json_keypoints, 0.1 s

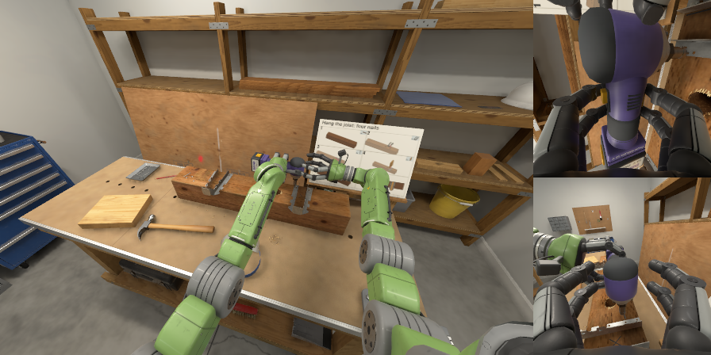R 736 -203 281, 47 88 -2, 88 -47 -7, 76, tips 18 -46 146, 18 46 147, -18 46 147, -18 -46 147. L 775 -107 251, 86 -27 -43, -42 12 -90, 44, tips 19 36 146, 18 -24 145, -18 -25 146, -18 31 145. Base. Camera 125 -7 705, 78 -4 -62, -5 -100 0
{"right": {"points": [678.9, -308.9, 283.3, 693.7, -180.6, 284.4, 777.6, -225.8, 277.2], "thumb": [18.2, -45.9, 146.4], "index": [18.4, 45.6, 146.7], "middle": [-18.4, 46.1, 146.8], "ring": [-18.4, -46.0, 146.7]}, "left": {"points": [671.7, -73.7, 302.6, 761.5, -102.8, 221.7, 788.2, -110.5, 279.8], "thumb": [18.6, 36.1, 145.5], "index": [18.4, -24.2, 145.4], "middle": [-18.4, -25.3, 145.9], "ring": [-18.4, 31.1, 145.4]}, "base": [0.0, 0.0, 0.000]}

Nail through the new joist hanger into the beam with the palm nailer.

{"right": {"points": [682.9, -298.3, 283.4, 697.3, -170.0, 285.1, 781.2, -214.7, 278.2], "thumb": [18.1, -45.7, 146.4], "index": [18.4, 45.0, 146.7], "middle": [-18.4, 46.4, 147.0], "ring": [-18.4, -46.3, 147.0]}, "left": {"points": [669.5, -73.3, 307.0, 762.4, -103.3, 233.0, 782.8, -109.2, 277.5], "thumb": [19.2, 7.4, 136.7], "index": [15.4, 9.8, 130.4], "middle": [-21.4, 10.7, 128.9], "ring": [-20.9, -12.9, 126.4]}, "base": [-0.1, -0.1, 0.000]}
